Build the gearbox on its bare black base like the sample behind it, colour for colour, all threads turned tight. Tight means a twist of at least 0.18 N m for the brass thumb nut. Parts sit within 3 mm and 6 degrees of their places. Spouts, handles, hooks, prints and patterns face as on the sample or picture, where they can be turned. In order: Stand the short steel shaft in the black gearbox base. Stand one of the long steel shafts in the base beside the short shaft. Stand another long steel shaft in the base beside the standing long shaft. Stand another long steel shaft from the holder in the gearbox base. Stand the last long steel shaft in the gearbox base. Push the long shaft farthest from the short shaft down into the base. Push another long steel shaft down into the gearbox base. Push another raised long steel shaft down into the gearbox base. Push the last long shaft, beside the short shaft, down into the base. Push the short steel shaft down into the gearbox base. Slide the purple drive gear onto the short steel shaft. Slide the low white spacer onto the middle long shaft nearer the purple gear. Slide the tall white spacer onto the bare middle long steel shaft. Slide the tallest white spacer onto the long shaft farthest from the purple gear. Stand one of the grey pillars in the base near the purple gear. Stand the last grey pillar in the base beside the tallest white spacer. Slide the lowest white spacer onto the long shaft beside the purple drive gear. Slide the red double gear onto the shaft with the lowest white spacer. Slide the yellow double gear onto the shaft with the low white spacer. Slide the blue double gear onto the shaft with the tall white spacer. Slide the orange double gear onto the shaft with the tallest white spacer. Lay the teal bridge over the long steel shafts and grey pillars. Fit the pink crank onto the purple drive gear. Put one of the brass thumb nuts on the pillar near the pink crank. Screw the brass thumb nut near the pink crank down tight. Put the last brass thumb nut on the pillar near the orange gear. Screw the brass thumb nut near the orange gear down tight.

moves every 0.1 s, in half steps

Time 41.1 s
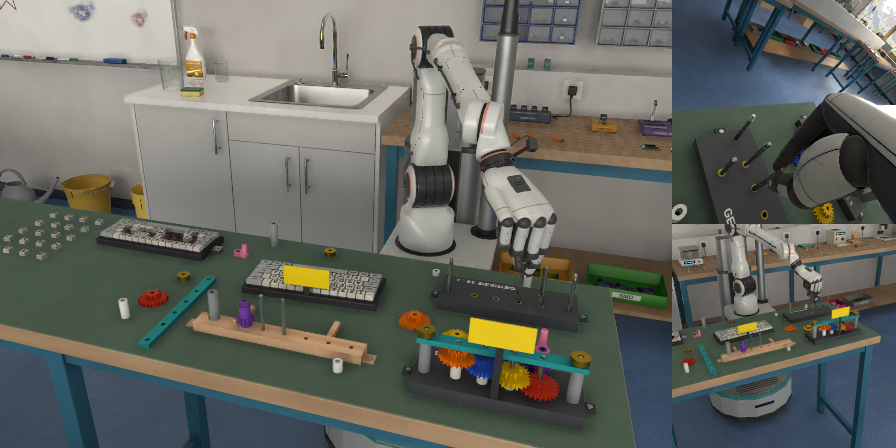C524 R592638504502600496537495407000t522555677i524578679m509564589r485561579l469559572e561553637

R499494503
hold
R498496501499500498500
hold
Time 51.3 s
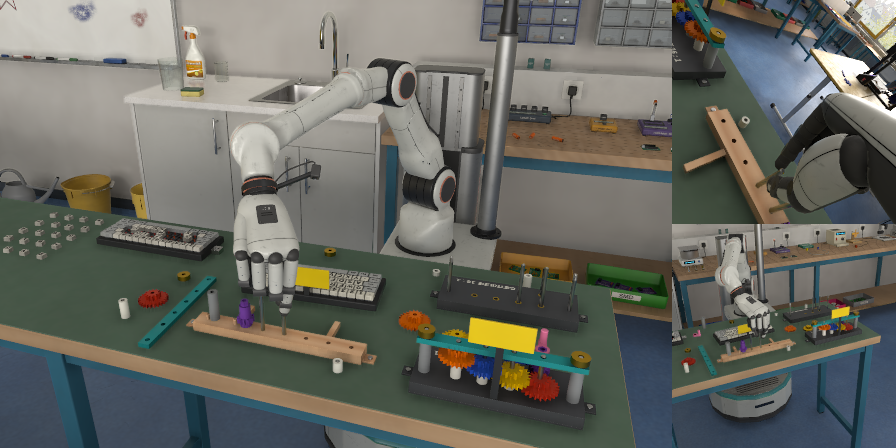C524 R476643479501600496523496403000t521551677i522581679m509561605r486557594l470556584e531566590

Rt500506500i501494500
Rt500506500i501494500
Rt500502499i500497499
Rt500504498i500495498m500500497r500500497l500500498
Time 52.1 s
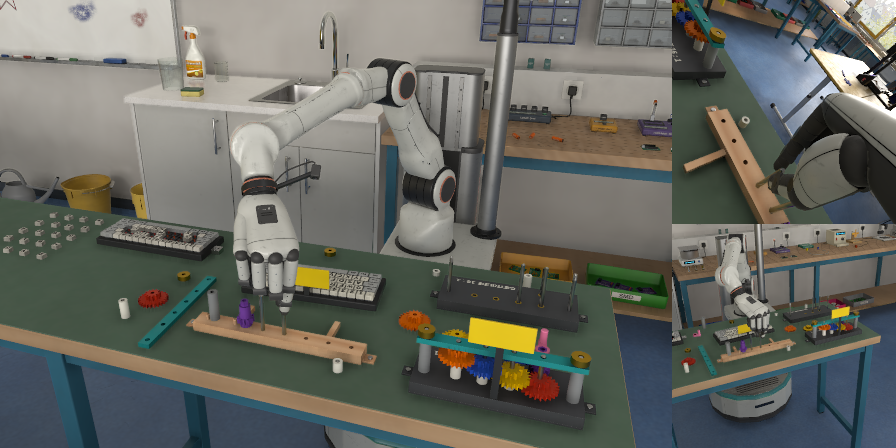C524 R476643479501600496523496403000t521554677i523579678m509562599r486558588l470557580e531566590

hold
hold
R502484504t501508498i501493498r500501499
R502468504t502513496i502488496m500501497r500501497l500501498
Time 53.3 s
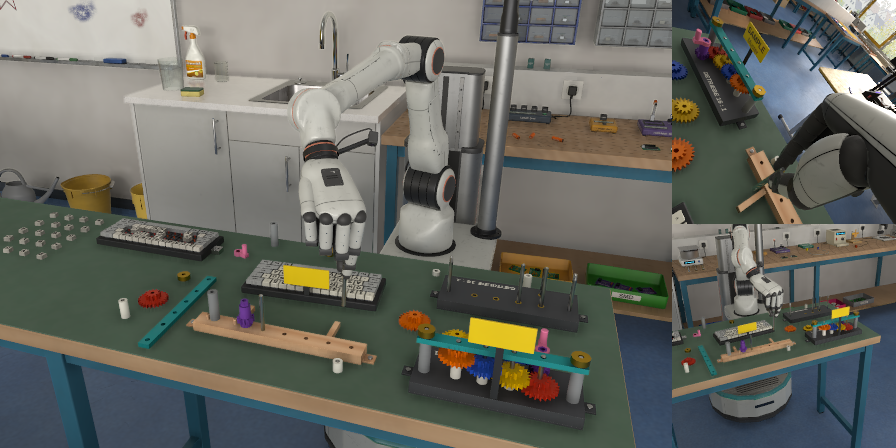C524 R507629488500600495527495404000t522555677i523578678m509564589r486561580l469559572e549555606

R606496530501494497500
R605496531
R602494530502496499500
R604494529501494497500
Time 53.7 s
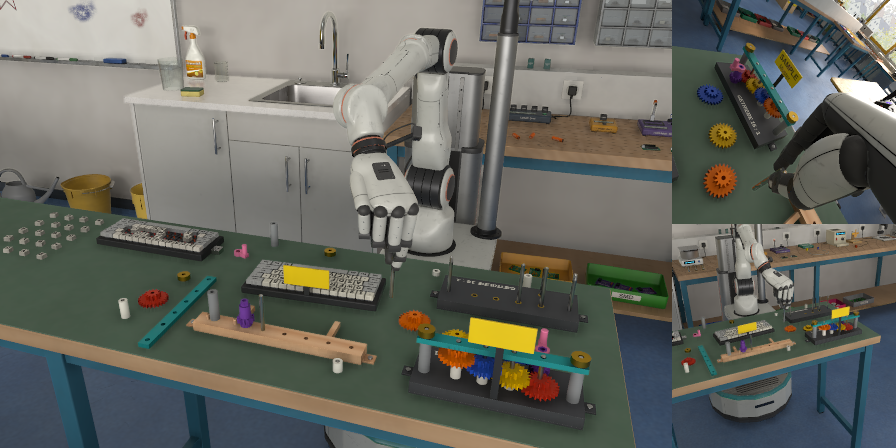C524 R530628494501600495530495405000t522555677i523578678m509564589r486561580l469559572e559552618

R606494530501494497500
R602494530499496498500
R602494530499496498500
R605496531501496497500
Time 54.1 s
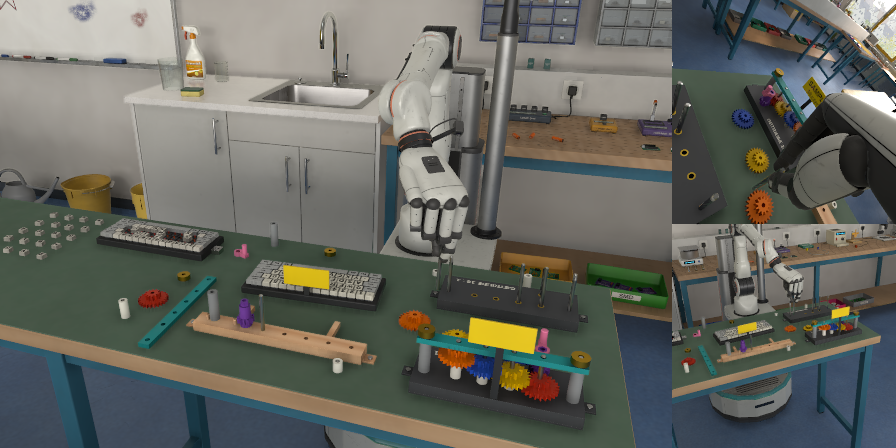C524 R553627500501600495533495406000t522555677i523578678m509564589r486561580l469559572e564552631

R604494529501496497500
R601494528499494498500
R594500527
R586506525501496497500
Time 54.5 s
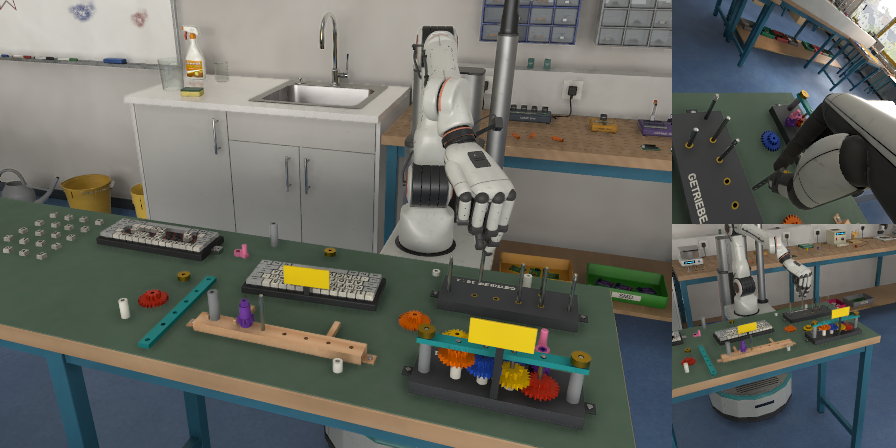C524 R574627506501600495535495407000t522555677i523578678m509564589r486561580l469559572e564553641

R563518518
R537526511
R516518505
hold
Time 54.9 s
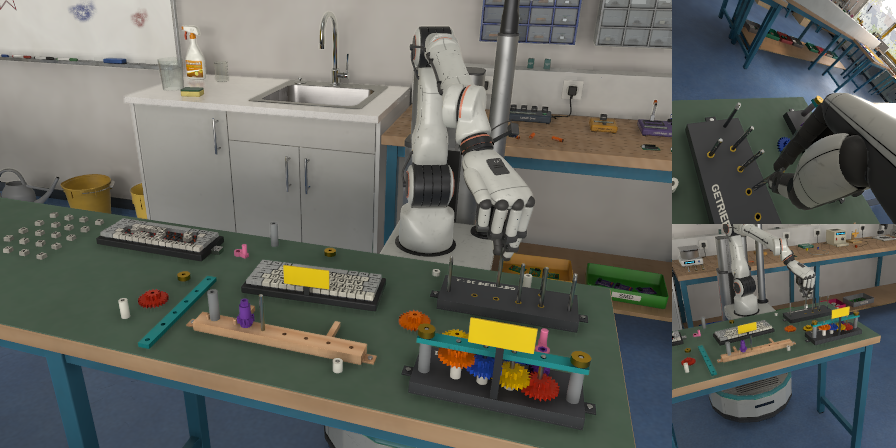C524 R582631508502600495536495407000t522555677i523578678m509564589r486561580l469559572e562554643

hold
hold
hold
hold
R497500499
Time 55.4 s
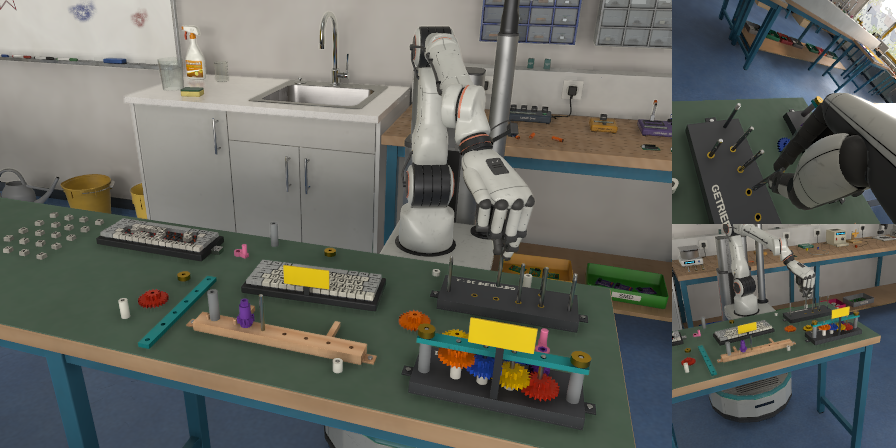C524 R582631508502600495536495407000t522555677i523578678m509564589r486561580l469559572e562554643

R496500500
hold
hold
hold
R498522501497500499500
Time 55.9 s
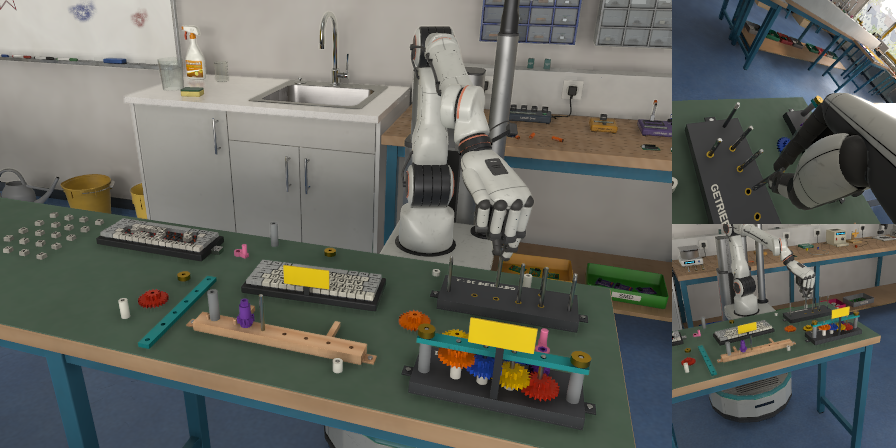C524 R581631508502600495536495407000t522555677i523578678m509564589r486561580l469559572e562554643

R497542499
R496534500497500499500
hold
hold
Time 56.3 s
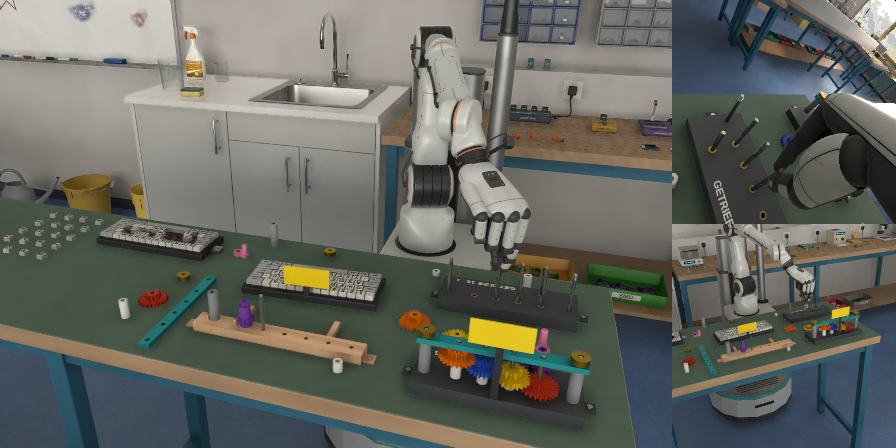C524 R581637508503600494536493407000t522555677i523578678m509564589r486561580l469559572e563554642

hold
R501500502
R501502502
R500506500
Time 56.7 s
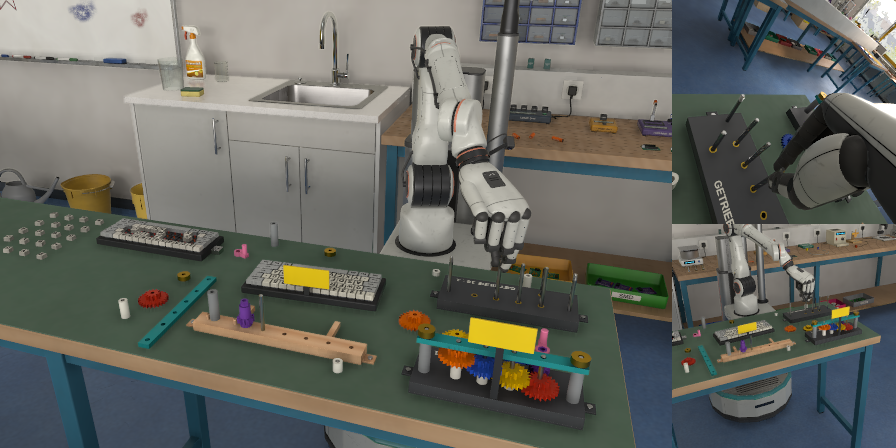C524 R581638508503600494536493407000t522555677i523578678m509564589r486561580l469559572e563554643

R500510500
R498508501
hold
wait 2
Rt501507498i501492498
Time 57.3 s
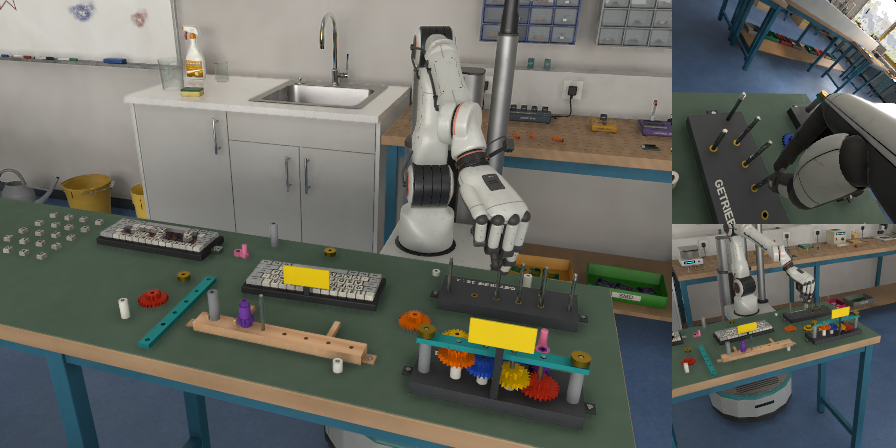C524 R581639508503600494536493407000t522555677i523578678m509564589r486561580l469559572e563553642

Rt500499500i500499500
Ri500501500
Rt500499500i500502500
Rt500499500i500502500
Rt500498500i499503500
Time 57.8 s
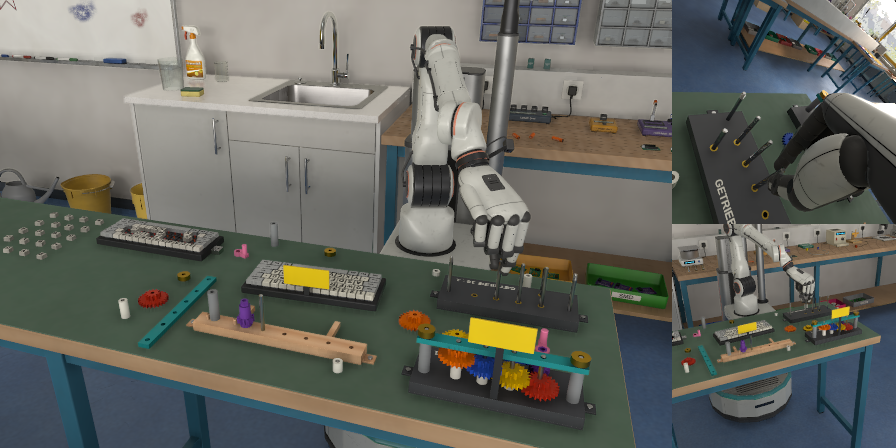C524 R581639508503600494536493407000t521552677i523580679m509564589r486561580l469559572e563553642

Rt500494499i499507499m500498506r500499502l501498504
Rt500495500i499506500m500499506r500497509l500498504
Rt500497500m500498511r500499507l501497505
Ri500501500m500500506r500499504l501499507
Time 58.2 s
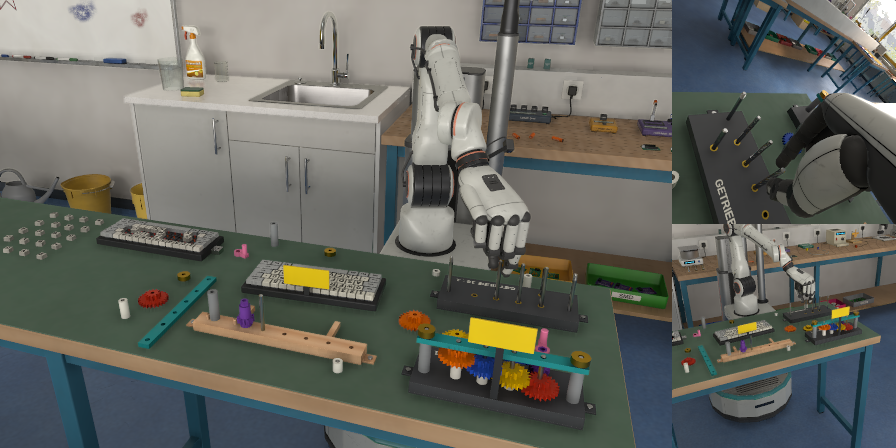C524 R581639508503600494536493407006t521547677i522586679m509562596r486558587l469556577e563553642

Rm500501505r500500503l501499505
Rm500500503l501500505
R500484500m500500503r500500503
R501460502m499500503r500500503l500500502
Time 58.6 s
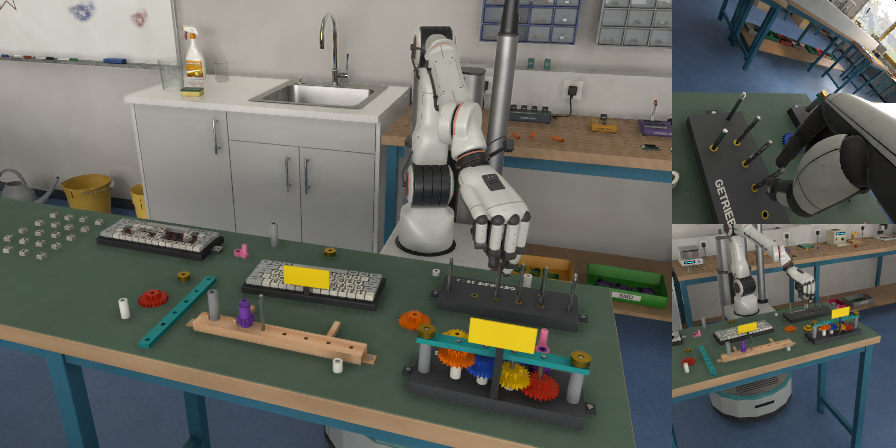C524 R581638508503600494536493407006t521547677i522586678m509562602r486558590l470556583e563554642

R481444498m499500503
R451444491r500499502
R423458484502502499500
R403482481502504499500r500499501
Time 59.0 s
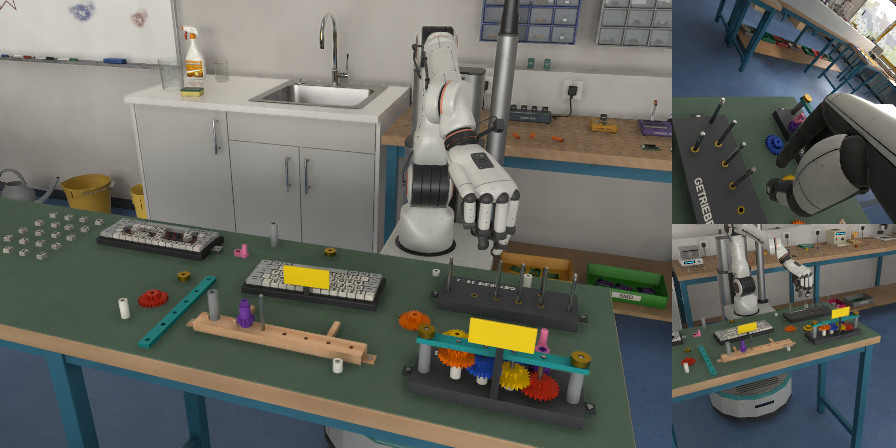C524 R572627506503600494536493407006t521547677i522586678m508562605r486557593l469555584e564553642

R391500478
R390504476501504502500r500500501
R393504477501506502500
R393504477
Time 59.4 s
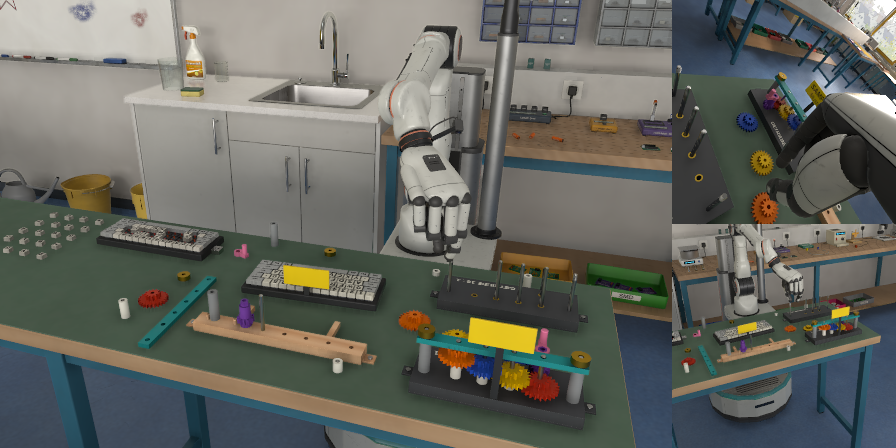C524 R549627501503600494533493406006t521547677i522586678m508562605r486557594l469555584e565552631

R390504476501504502500
R391504478501504502500
R391504478501504502500
R391504478499506503500
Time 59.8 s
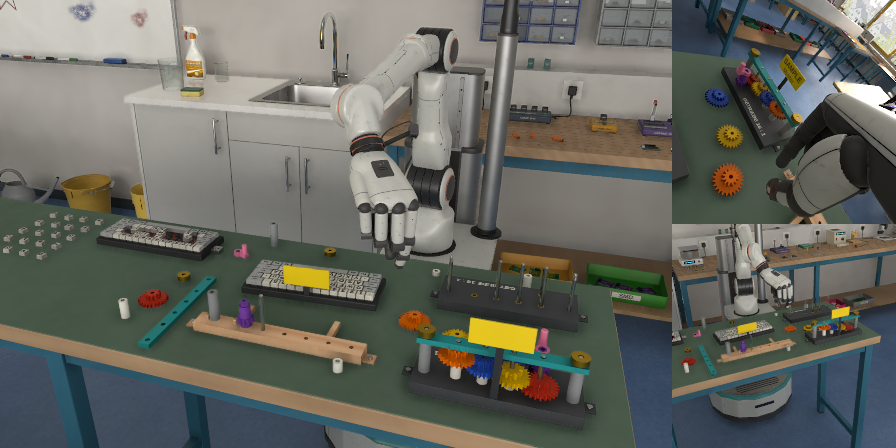C524 R525628495504600495531494405006t521547677i522586678m508562605r486557594l469555584e558552618

R393502477
R391502478501504502500
R394502479501504502500
R393502477499506503500
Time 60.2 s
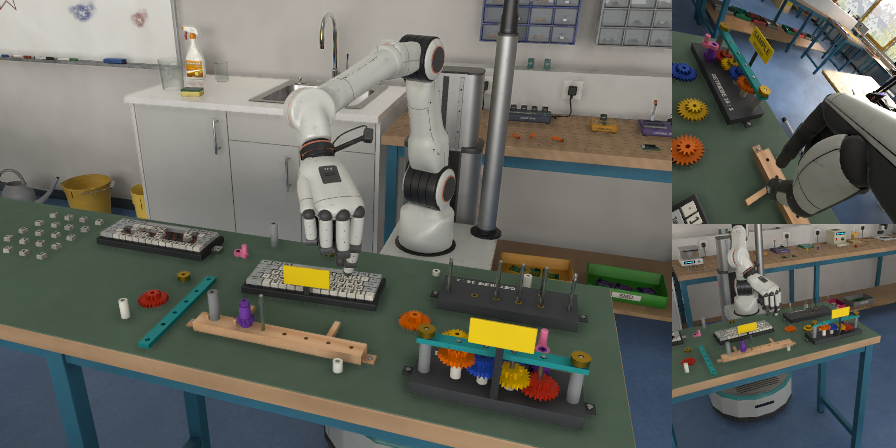C524 R501629490503600495528494404006t521547677i522586678m508562605r486557594l469555584e547555606

R393502477
R394502479501504502500
R398504479501504502500
R406508482499504503500
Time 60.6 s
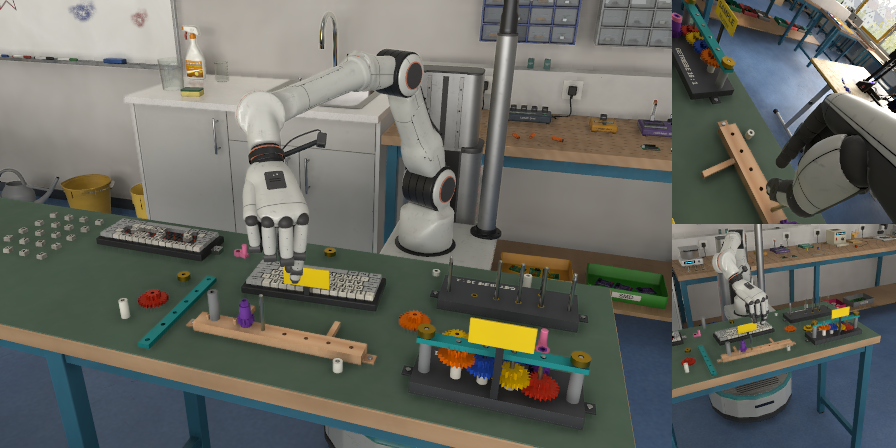C524 R477630485503600496525495403006t521547677i522586678m508562605r486557594l469555584e533563595

R423516484499504503500
R451526491
R473524495499502503500
R493510499
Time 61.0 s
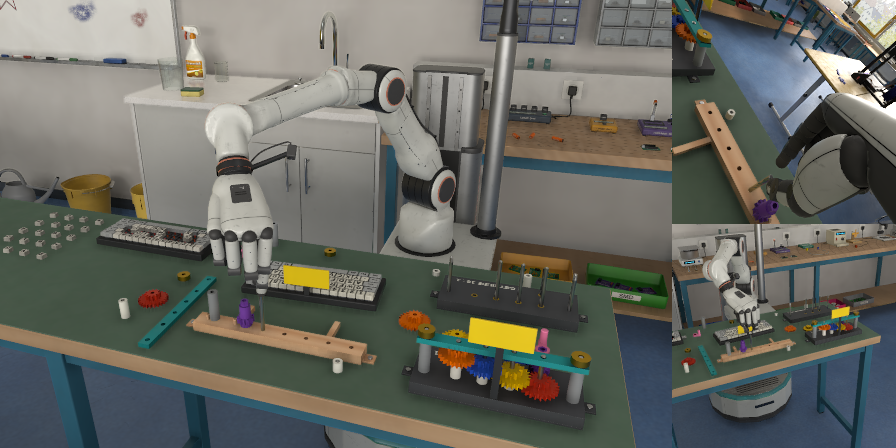C524 R465635483503600496523496403006t521547677i522586678m508562605r486557594l469555584e525569589

hold
hold
hold
R503498501
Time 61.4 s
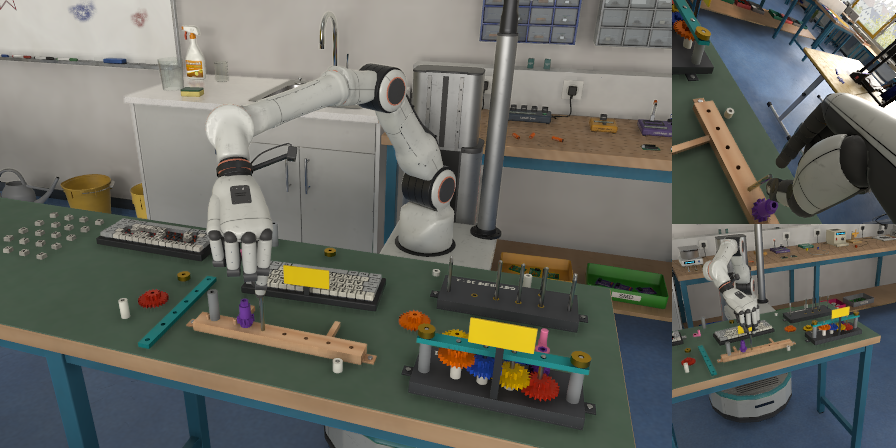C524 R465635483502600496523495403006t521547677i522586678m508562605r486557594l469555584e525569589

R504498500
hold
R504496503
hold
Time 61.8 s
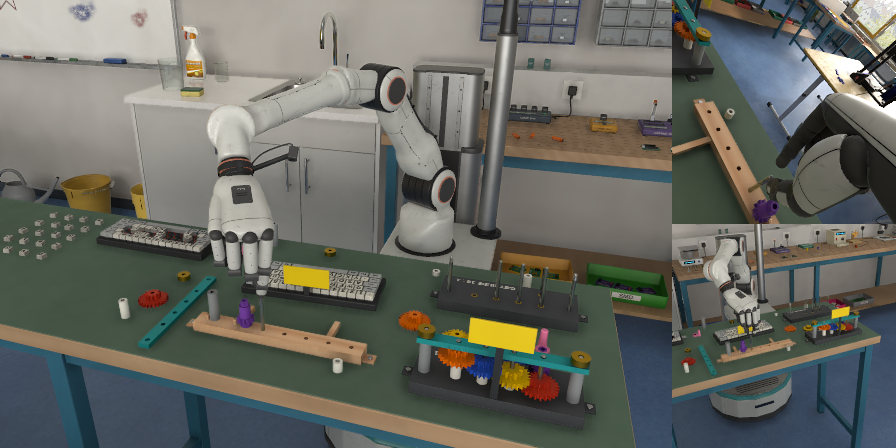C524 R465635482502600496523495403006t521547677i522586678m508562605r486557594l469555584e525568589

R501498502
R501502502
R503516501
R503532501
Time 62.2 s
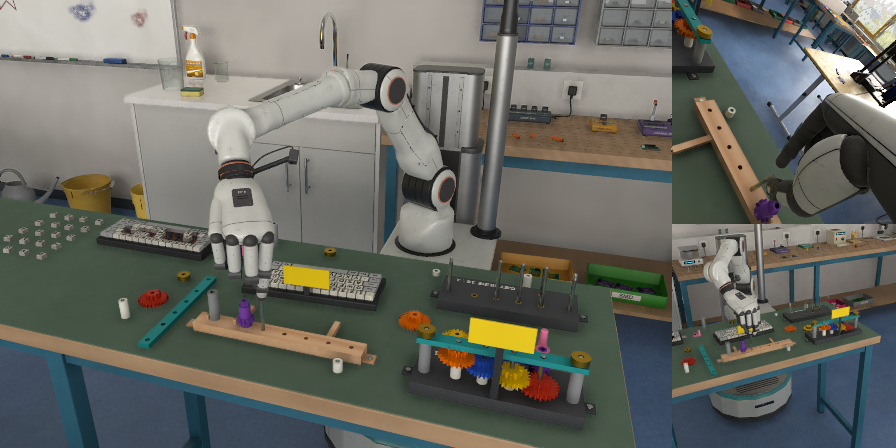C524 R465638482502600496523495403006t521547677i522586678m508562605r486557594l469555584e525568589

R501536502
R501528502498500501500
R501514502
hold
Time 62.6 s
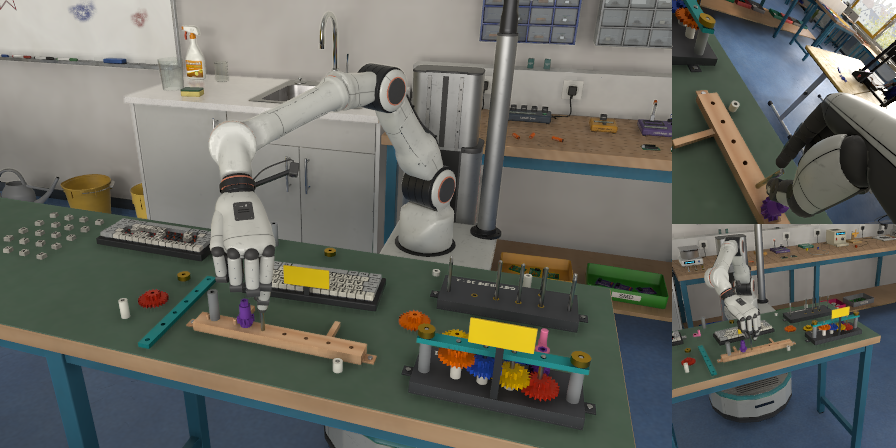C524 R465643482501600495523495403006t521547677i522586678m508562605r486557594l469555584e525569589

hold
hold
R502498504t500505500i501495500
hold
Rt500505500i501495500
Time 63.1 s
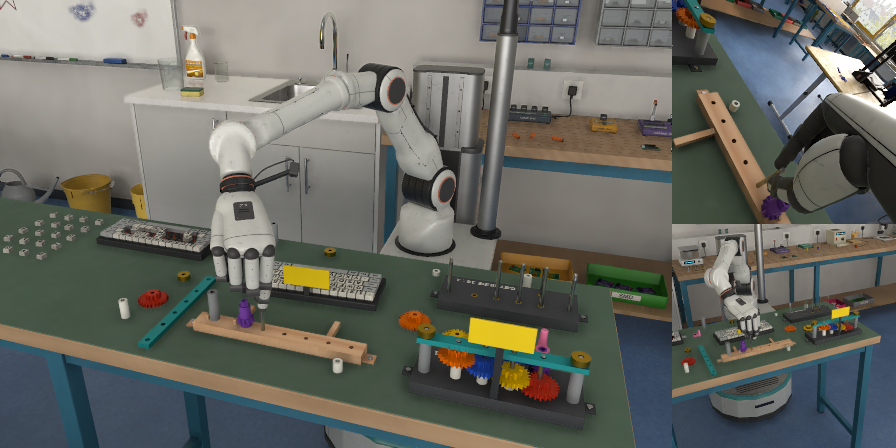C524 R465643483501600495523495403000t521551677i523582678m508562605r486557594l469555584e525568589

Rt500504500i500495500
Rt500504500i500495500
R503498501502500499500t500500499i499498500
Rt500504498i500496498m501500498r500500498l501500499
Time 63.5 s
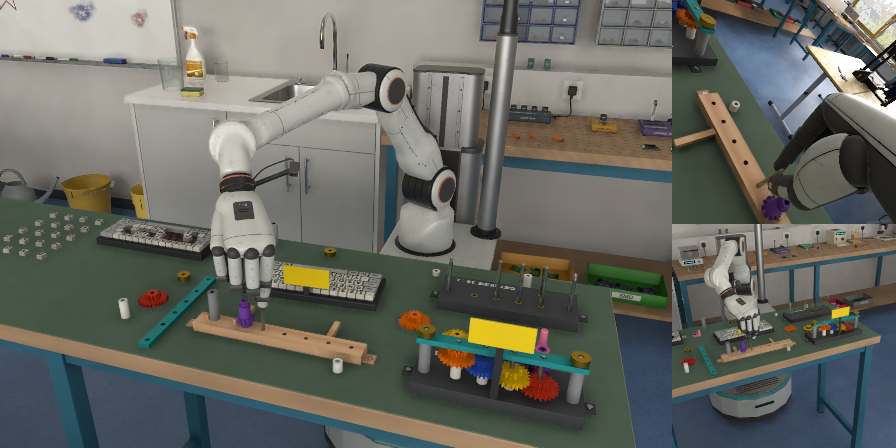C524 R465643483502600496523495403000t521552677i523579679m508562605r486557594l469555584e525568589

Rm501500496r500500496l501501497
Rt501506499i501496499m500500495r500500496l501501496
Rt501505499m500500495r500500496l500500496
Rr500501497l500500497
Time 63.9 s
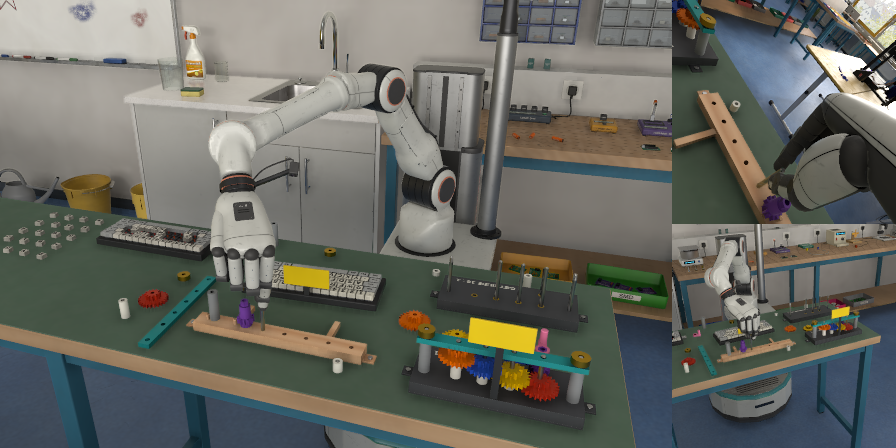C524 R465643483502600496523495403000t521554676i523579679m509562599r486557589l470556580e525569589

Rm500500498r500501497
hold
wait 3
R499498503
hold
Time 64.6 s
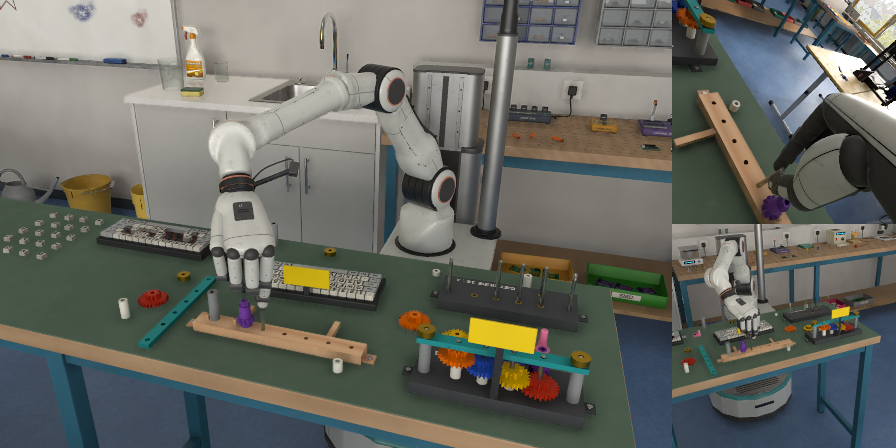C524 R465643483502600496523495403000t521554676i523579679m509562598r486558587l470556578e525569589

hold
hold
R502484504t501507498i501492497m500500499l500501500
R504468503t501512496i502487495m500500497r499501497l500501498
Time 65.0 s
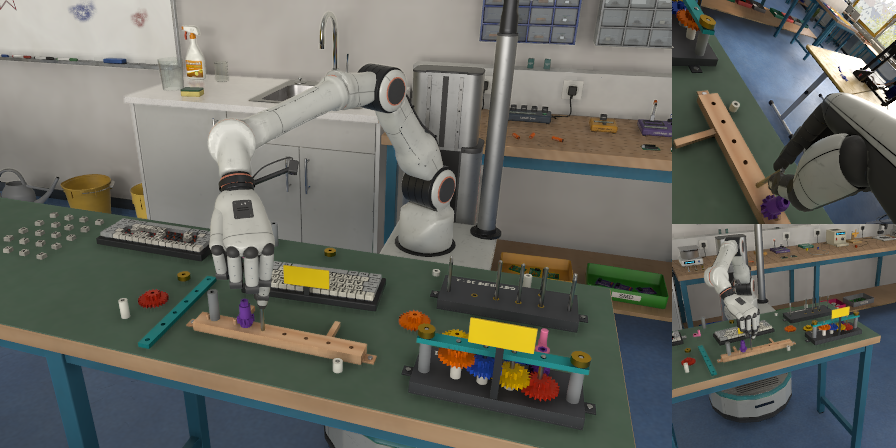C524 R465641483502600496523495403000t521554676i523578678m509562597r486558586l469557578e525569589

R509446505t501515496i502486495m500500496r499501496l501501497
R521438507m500500496r500501496l501501497
R554450515500496500500m500500496r500501496l500501497
R588468524500492500500t502514495i502486495m500501496
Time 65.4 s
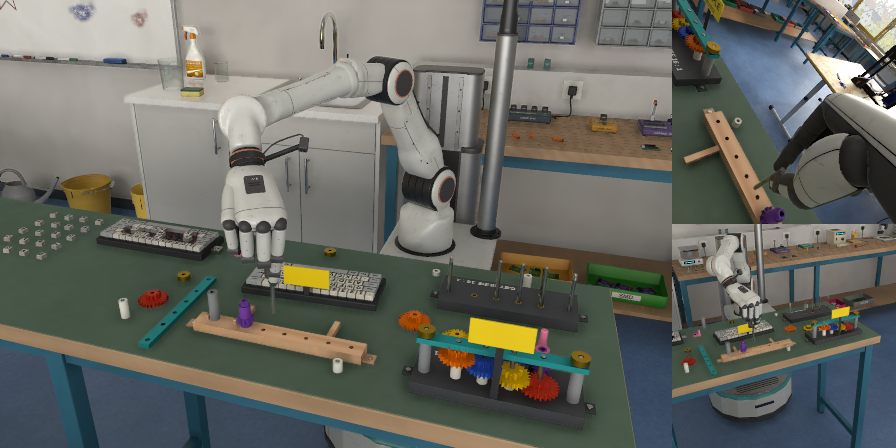C524 R473631485502600495525495403000t521555677i523578678m509563592r486559581l469558574e530565592

R604484529500490500500
R604492529500490500500m500501498r499502498l500501499
R604496529502490499500
R606494530502490499500
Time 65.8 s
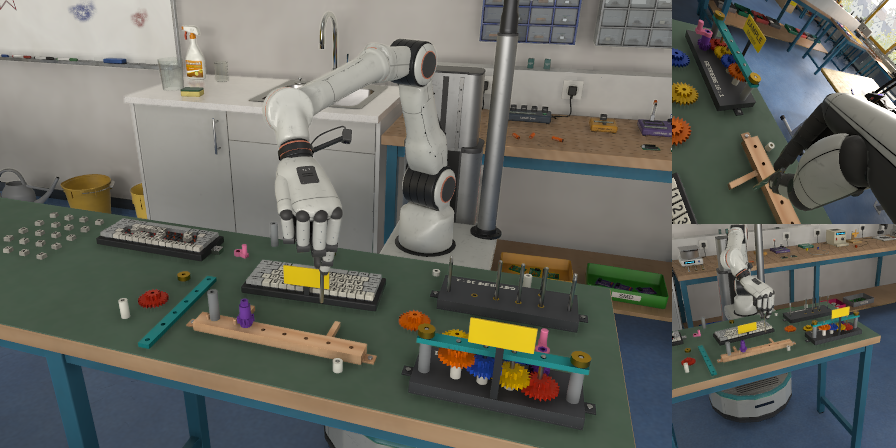C524 R496629491501600495532495405000t521555676i523578678m509564590r485561580l468560573e544557603

R606494530502490499500
R606494530501490497500
R604496529501492497500
R602496530501492497500
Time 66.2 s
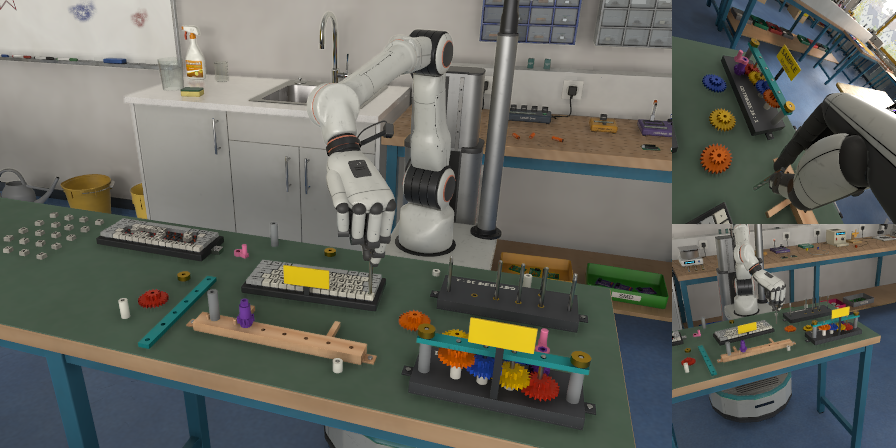C524 R519628497501600495538495408000t521555676i523578678m509564590r485561579l468560572e555553615

R602494530501490497500
R604494529501490497500
R604496529502490499500
R604496529501490497500
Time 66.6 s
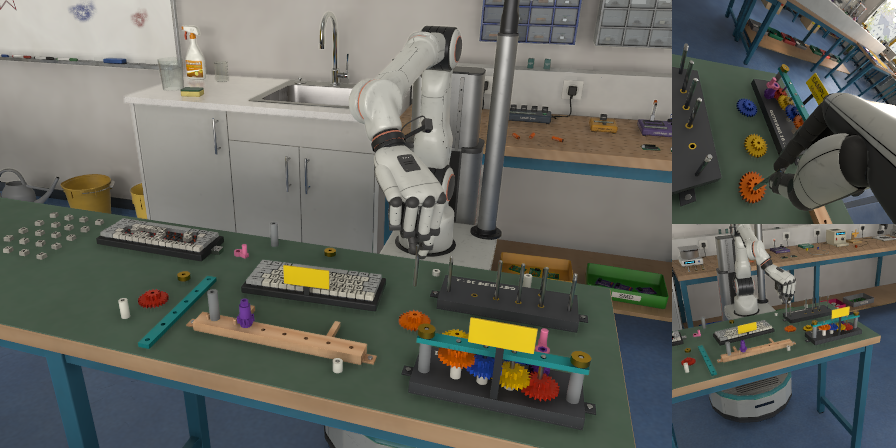C524 R542627504501600496544496411000t521555676i523578678m509564590r485561579l468560572e563552627

R604494529499490498500
R602494530499490498500
R596498528501492497500
R585506523501494497500
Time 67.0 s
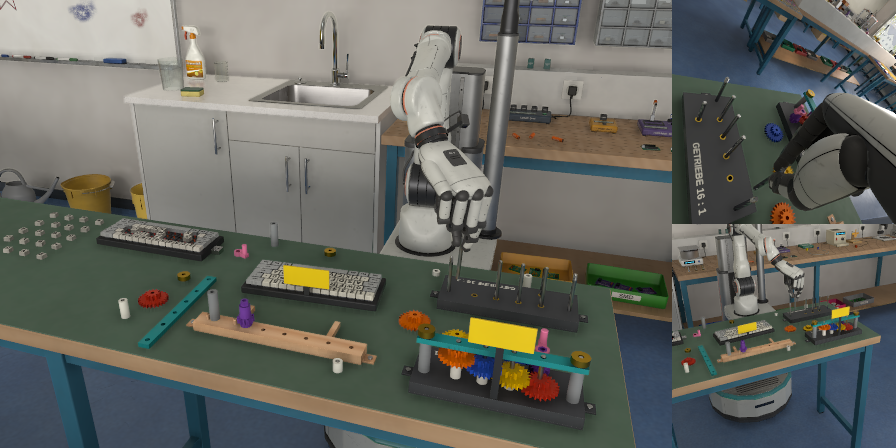C524 R564627510502600496550496414000t521555676i523578678m509564590r485561579l468560572e566553638

R563518518501494497500
R538526513
R515518504499498498500
hold
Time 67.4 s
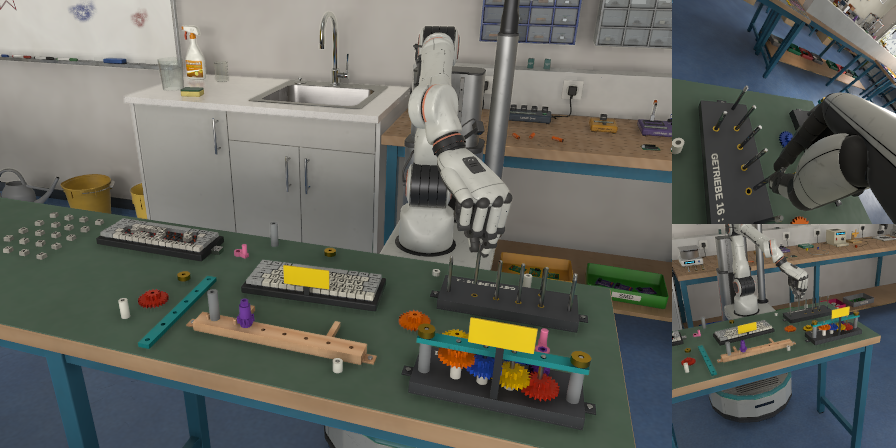C524 R571631512502600496552496415000t521555676i523578678m509564590r485561579l468560572e565553641

R498498501
R498498501501500497500
hold
hold
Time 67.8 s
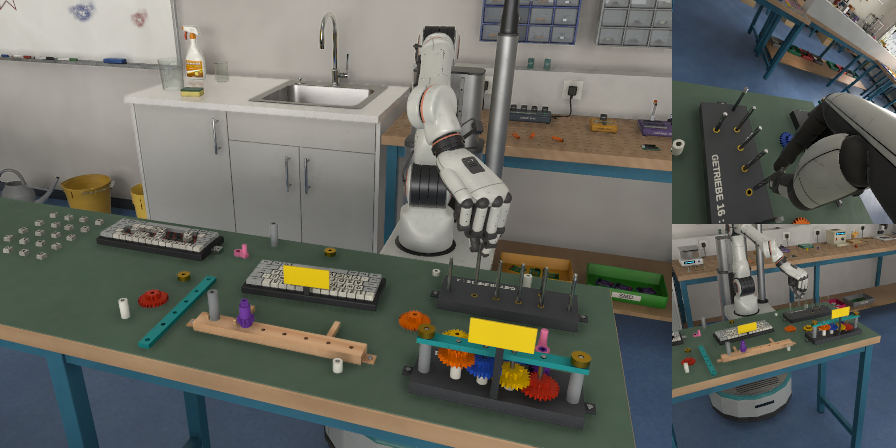C524 R572631512503600496552495415000t521555676i523578678m509564590r485561579l468560572e565553641

hold
hold
R496500502
R496500500
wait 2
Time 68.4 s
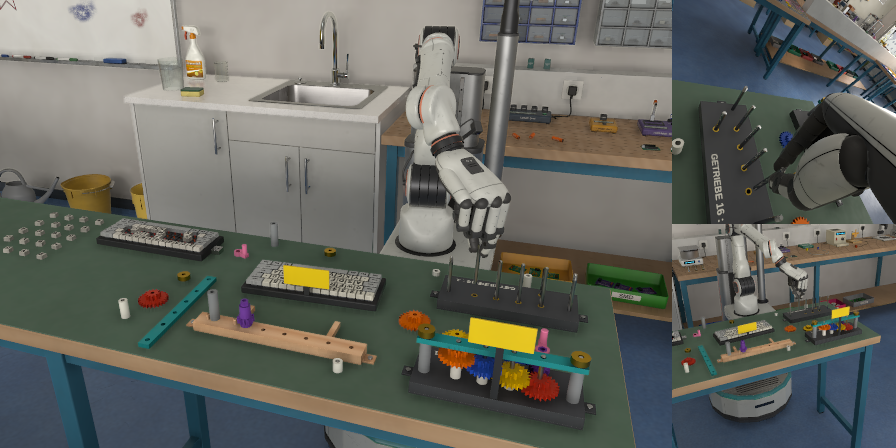C524 R571631512503600496552495415000t521555676i523578678m509564590r485561579l468560572e565553641

hold
R498522501
R497540499499500498500
R500532500
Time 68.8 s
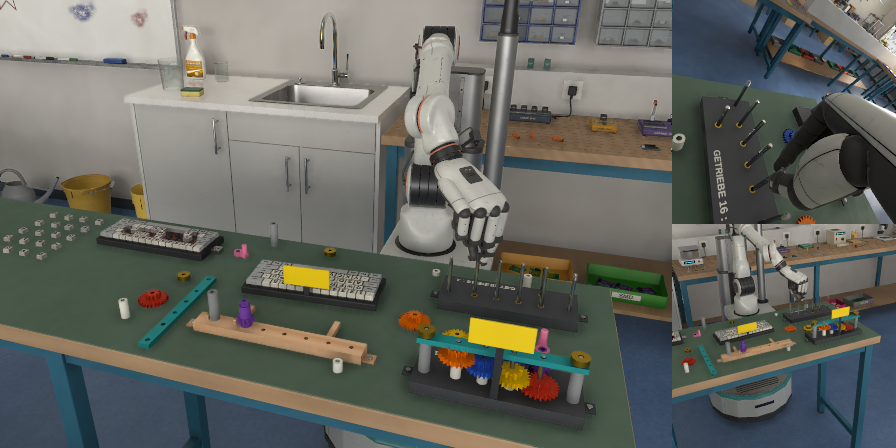C524 R571637511504600496552495415000t521555676i523578678m509564590r485561579l468560572e565553640

R498510501
hold
R498498501
R500500500
R500506500499500498500
